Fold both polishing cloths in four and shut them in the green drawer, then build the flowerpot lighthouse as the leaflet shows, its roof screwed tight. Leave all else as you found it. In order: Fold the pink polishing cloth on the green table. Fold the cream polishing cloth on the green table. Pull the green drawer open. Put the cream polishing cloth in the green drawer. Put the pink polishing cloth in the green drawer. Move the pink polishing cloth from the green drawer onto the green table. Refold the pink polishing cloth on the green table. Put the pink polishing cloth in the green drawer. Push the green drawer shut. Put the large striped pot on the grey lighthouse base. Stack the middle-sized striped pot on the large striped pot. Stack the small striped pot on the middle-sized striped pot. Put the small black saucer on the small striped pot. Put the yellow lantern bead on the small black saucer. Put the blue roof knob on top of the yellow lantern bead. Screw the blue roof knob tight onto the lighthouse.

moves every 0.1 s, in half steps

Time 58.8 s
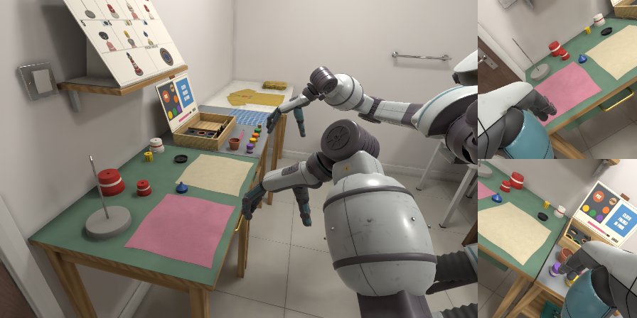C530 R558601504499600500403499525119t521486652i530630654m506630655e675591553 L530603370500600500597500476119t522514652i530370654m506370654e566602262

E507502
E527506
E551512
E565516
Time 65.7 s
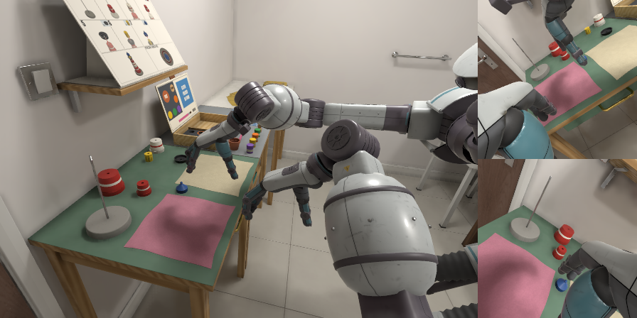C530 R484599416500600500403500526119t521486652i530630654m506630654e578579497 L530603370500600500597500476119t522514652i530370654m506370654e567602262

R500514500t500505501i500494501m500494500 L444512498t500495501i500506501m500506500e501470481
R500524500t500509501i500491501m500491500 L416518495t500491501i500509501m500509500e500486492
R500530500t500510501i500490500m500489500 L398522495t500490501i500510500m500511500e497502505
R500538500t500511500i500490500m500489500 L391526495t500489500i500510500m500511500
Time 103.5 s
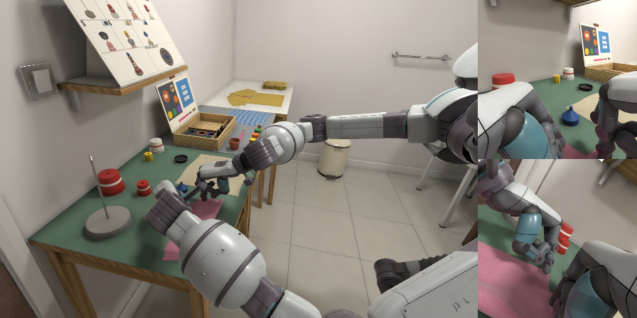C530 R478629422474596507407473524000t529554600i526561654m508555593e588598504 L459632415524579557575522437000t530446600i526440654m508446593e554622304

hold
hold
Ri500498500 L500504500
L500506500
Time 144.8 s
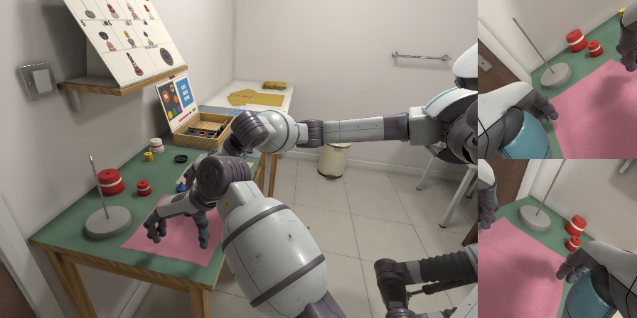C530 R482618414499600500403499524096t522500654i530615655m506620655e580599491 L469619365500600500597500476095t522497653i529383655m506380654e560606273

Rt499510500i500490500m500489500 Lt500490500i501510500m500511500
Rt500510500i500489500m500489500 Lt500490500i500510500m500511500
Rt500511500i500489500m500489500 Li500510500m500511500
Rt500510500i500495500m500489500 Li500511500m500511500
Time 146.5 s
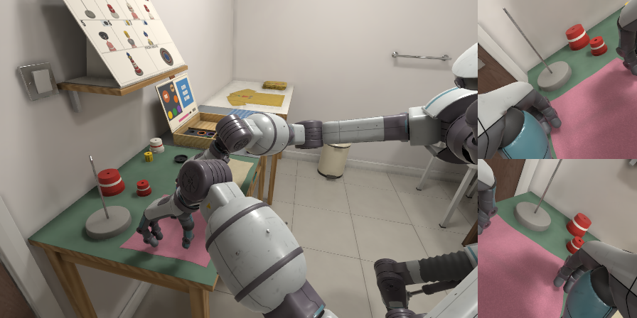C530 R471623417502600500403502523060t521518653i530598655m506598655e578599488 L460625368502600500597498477060t522483653i530402655m506402655e557607280

R483526504 L485526506
R494526501500500500500 L494524501
R496522501 L498520500
R499514502 L500514500500498500500
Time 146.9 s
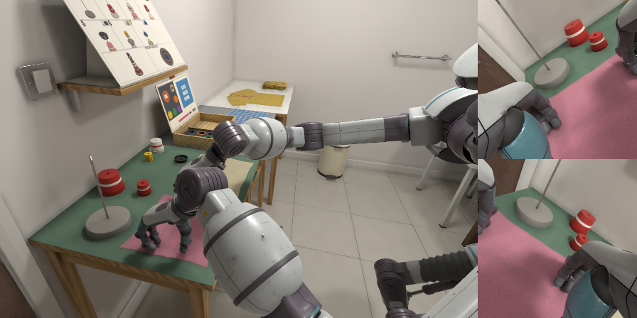C530 R470628417502600500403502523060t521518653i530598655m506598655e578600487 L459630368502600500597498477060t522483653i530402655m506402655e557609281

hold
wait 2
R500502500 Lm499500500
R500504500 L500504500
R500506500 L500508500
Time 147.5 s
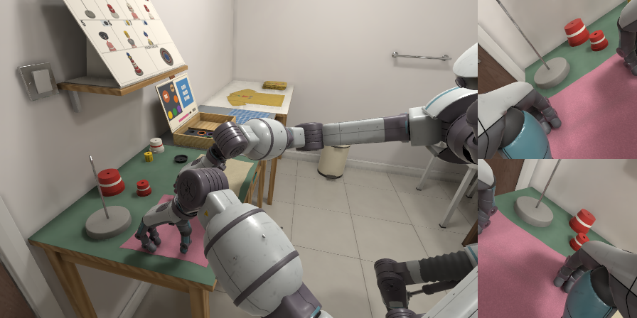C530 R470628418502600500403502523060t521518653i530598655m506598655e579601487 L459630369502600500597498478060t522483653i530402655m505402654e557609281

R500508500 L500510500
R500510500
Rm499500500
hold
hold
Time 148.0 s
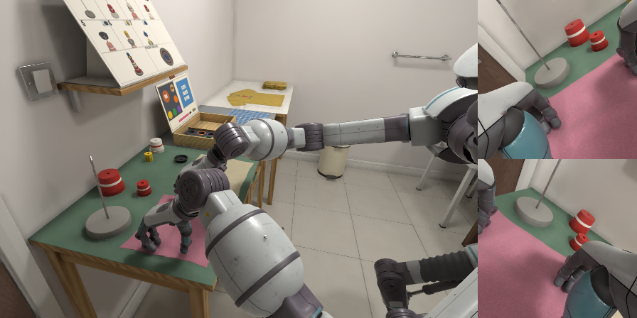C530 R470629418501600500403501523060t521518653i530598655m506598654e579601487 L459630368501600500597499478060t522483653i530402655m505402654e557610281

L500510500500500498500
R500510500500500502500 L500510500500500502500m500500501
R500510500501500504500 L500510500501500504500
Lm501500501
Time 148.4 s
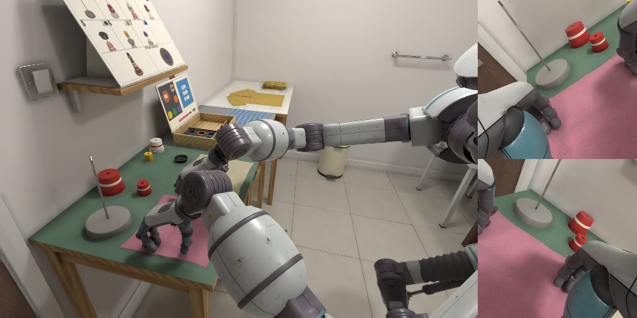C530 R470629418499600501403499523060t522518653i530598655m505598654e580602488 L460630369498600500597502478060t521482653i530402655m505402655e558610280

hold
hold
Rm501500500 Lt500499500
R498508500500500498500
Lm500500499
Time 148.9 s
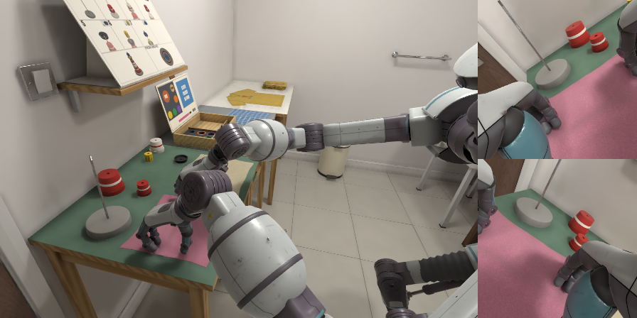C530 R470629418500600500403500523060t522518653i530598655m506598654e579602488 L459630368499600500597501478060t521483653i530402655m506402655e558610280

R498510499500500498500
hold
Rm500500501
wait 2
Rt500502500i500498500m500498500 Lt500497500i500502500m500502500
Rt500505500i500495500m500495500 Lt500495500i500505500m500504500
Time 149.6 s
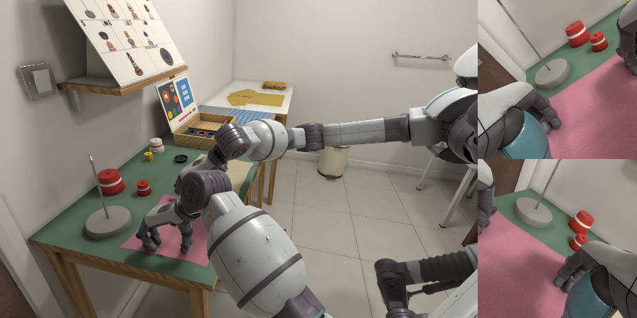C530 R470629418500600500403500523059t521518653i530598655m506597654e579602487 L460630369499600500597501478059t521482653i530402655m506403654e558610280

L498512499
Rt500505500i500495500m500495500 Li500505500m500504500
Rt500504500i500495500m500496500 L498510499t500495500i500505500m500504501
Rt500504500i500495500m500496500 Li500505500m500504501
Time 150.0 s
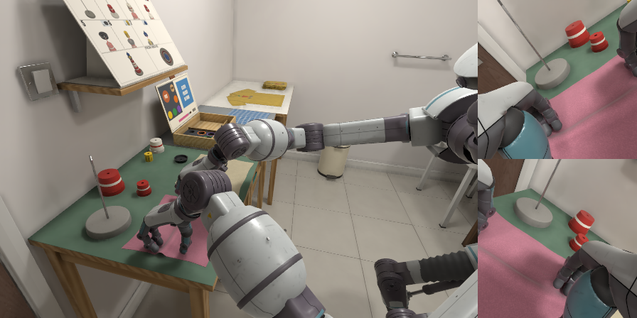C530 R470629417500600500403500523050t521523653i530594655m506591654e579602487 L460630368499600500597501478051t521479653i530408655m506408654e558610280

Rt500504500i500495500m500496500 Li500505500m500504500
Rt500505500i500494500m500496500 L498512500t500495500i500505500m500505500
Rm500496500 Li500505500m500505500
Rt500505500i500494500m500496501 Li500505500m500505500
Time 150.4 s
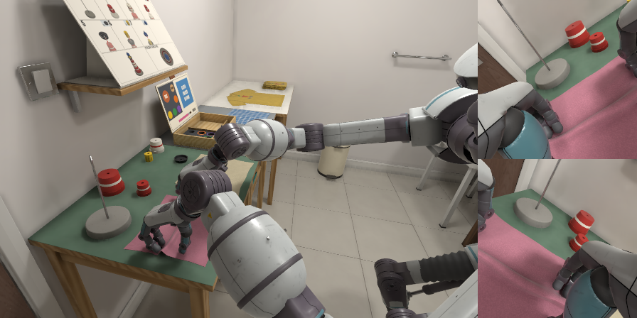C530 R470629417500600500403500523042t521527654i530591655m506587654e579602487 L460630369499600500597501478043t521477653i530414655m506413654e558610280

Rt500505500i500494500m500496501 Lt501495500i500505500m500505500
Rt500505500i500493500m500495500 L498510499t501494500i500505500m500505500
Rt500505500i500493500m500494500 Li500506500m500505500
R500510500t500505500i500492500m500494500 Lt500494500i500506500m500505500
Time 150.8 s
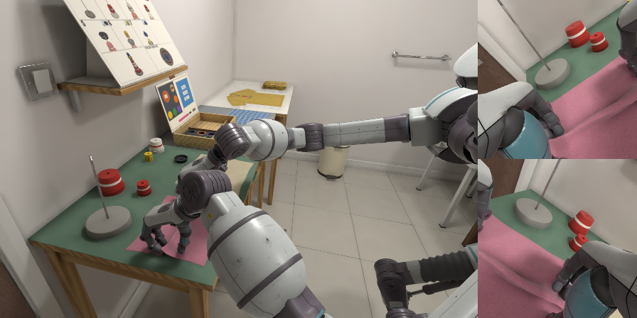C530 R470629417499600500403500523032t521532654i529587656m506581655e579602487 L460630368499600500597501478034t521474653i530420655m506419654e558610280

Rt500505500i500491499m500495500 L498512500t500494500i500506500m500505500
Rt500505500i500491499m500494500 Lt500494500i500506500m500505500
Rt500505500i500491499m500494500 L498510500t500493500i500506500m499505500
Rt500506500m500494500 Lt500493500i500506500m499505500
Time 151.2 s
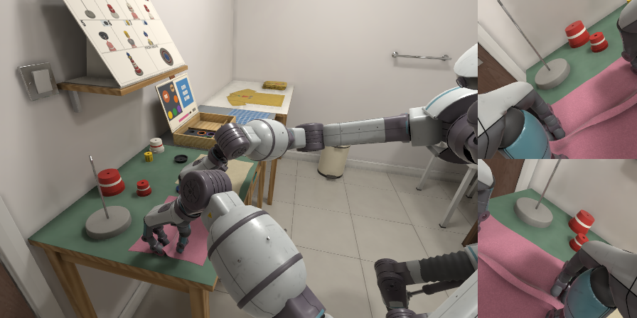C530 R470629417500600500403500523018t521537654i529577655m506574655e579602487 L460630368499600500597501478022t521469654i530427655m506425655e558610280

Rt500506500i500494500m500494500 Lt500493500i500506500m500505500
Rt500507500i500495500m500494500 Lt500493500i500506500m500505500
Rt500508499i500495500m500494500 Lt501492500i500507500m500505500
Rt500509499i500494500m500494500 L496512499t501492499i500507499m500505500
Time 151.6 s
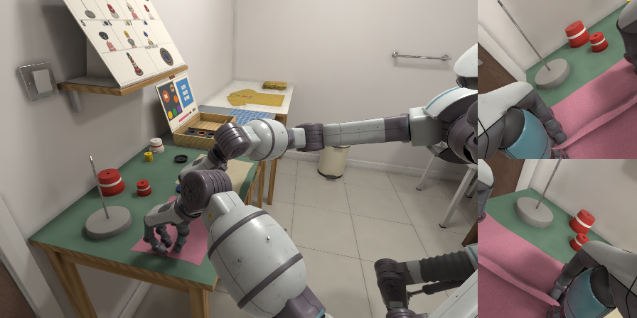C530 R470629417501600500403501523008t521541654i529571655m506567655e579602487 L460630369499600500597501478009t521462654i530434656m506431655e558610280

Rt500509499i500494500m500494499 Lt501492499i500507499m500505500
Rt500508499i500494499m500494499 L498512500t500492499m500505500
Rt500503499i500492499 Lm500505500
Rt500507498i500496499m500499499 Lt500497500m500505500
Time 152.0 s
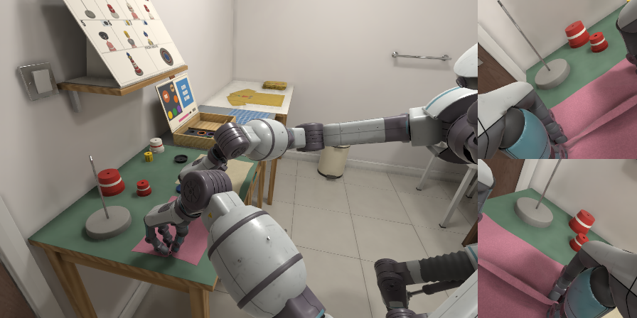C530 R470629417501600500403501523002t521542655i530568656m506562655e579602487 L460630369499600500597501478000t521457654i530438655m506437655e558610280

Rt501512497i500493498m500498499 Lt501495499i500504499m500502499
Rt501516496i500492497m500498499 Lt501489497i500507497m500503498
Rt501516495i500490496m500496498 Lt502485496i499510497m501503498
hold
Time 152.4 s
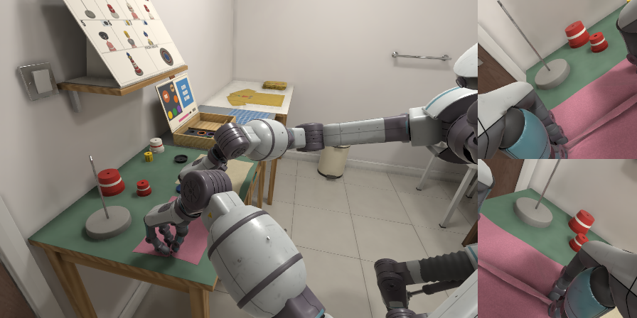C530 R470629418500600500403500523000t522548653i530567655m506562654e579602487 L460630369499600500597501477000t521457654i530439654m506439654e558610280

L498510499i499508497
hold
hold
hold
R498500499 L498502499
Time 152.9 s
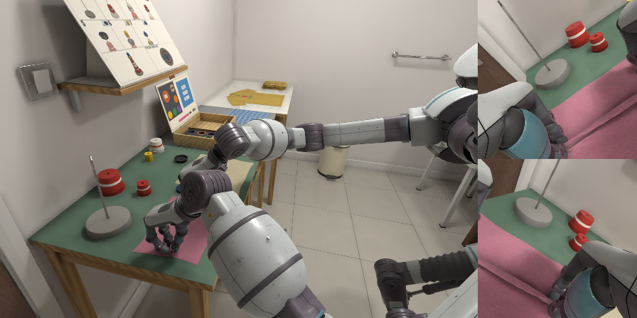C530 R470629418500600500403500523000t522549653i530567655m506562654e579602487 L460630369499600500597501478000t521456654i530439655m506438654e558610280

R498490499 L498490500
R495476497 L494476501
R491464498 L493464504500500500500
R486456502 L487456505
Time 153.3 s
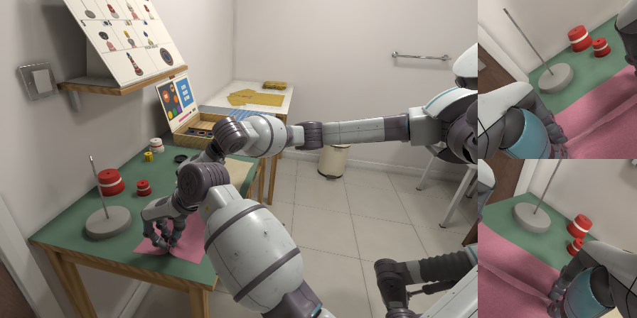C530 R468623417501600500403501523000t522549653i530567655m506561654e578600486 L458625369499600500597501478000t521456654i530439654m506439654e557609281

R480452503500498500500 L479452507500500498500
R470448505 L469448508
R461446508 L463446507
R457444509e476450479 L459444508
